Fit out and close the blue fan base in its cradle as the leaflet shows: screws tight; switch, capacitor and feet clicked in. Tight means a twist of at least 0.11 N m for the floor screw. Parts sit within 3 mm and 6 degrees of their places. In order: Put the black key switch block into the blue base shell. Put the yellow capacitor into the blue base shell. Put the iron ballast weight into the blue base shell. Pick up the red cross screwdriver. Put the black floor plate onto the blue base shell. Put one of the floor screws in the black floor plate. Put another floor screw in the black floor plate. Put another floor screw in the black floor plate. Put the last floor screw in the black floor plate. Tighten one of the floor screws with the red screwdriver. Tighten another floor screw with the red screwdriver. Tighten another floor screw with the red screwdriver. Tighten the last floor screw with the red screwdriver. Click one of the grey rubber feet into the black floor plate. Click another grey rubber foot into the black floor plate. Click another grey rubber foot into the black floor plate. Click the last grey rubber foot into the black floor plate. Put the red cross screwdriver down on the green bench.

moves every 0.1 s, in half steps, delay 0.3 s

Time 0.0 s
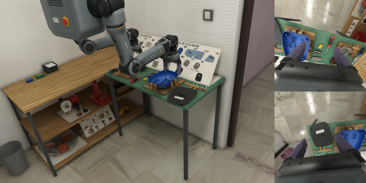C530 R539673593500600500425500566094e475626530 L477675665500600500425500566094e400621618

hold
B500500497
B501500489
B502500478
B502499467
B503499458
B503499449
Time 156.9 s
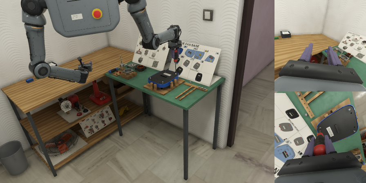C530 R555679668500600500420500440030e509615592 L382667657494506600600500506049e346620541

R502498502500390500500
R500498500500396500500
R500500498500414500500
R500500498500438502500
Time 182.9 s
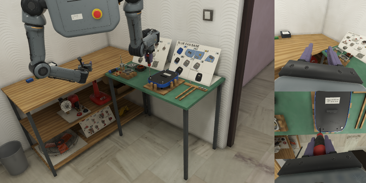C530 R502679660500600500580499440030e487621582 L382667658494506600600500506049e346620541

R498506498502578500500
R498506498502600500500
R496506498502608500500
R496506500502610500500
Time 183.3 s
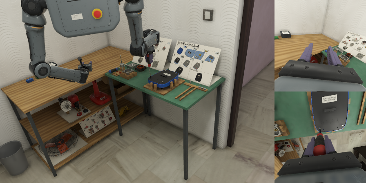C530 R502680661500600499563499422030e487621580 L382667658494506600600500506049e346620541

R496506500502612500500
R498506500502612500500
R498506500504612500500
R498506500504612500500
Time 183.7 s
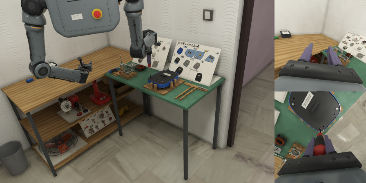C530 R502680660500600499486499401030e487622575 L382667657494506600600500506049e346620541

R500506500502610500500
R500506502502612500500
R500506500502612500500
R500506500502610498500
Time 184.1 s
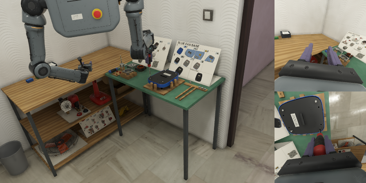C530 R502680660500600499417499444030e487623572 L382667657494506600600500506049e346620541

R500506500502612498500
R502506500502612498500
R500506500502612498500
R502506500502612498500
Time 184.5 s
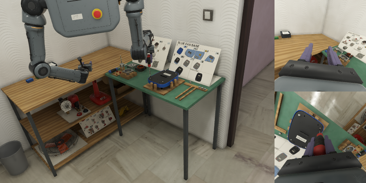C530 R502680660500600499403500524030e488623571 L382667658494506600600500506049e346620541

R502506500502610498500
R502506498502612498500
R502506498502612498500
R502506498500612498500
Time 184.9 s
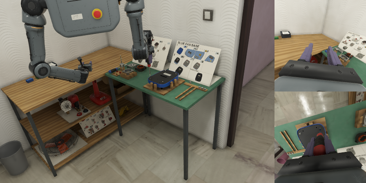C530 R502680661500600500453500588030e490622573 L382667658494506600600500506049e346620541

R500506500500612498500
R500506498500610500500
R500506498500610500500
R500506498500612500500
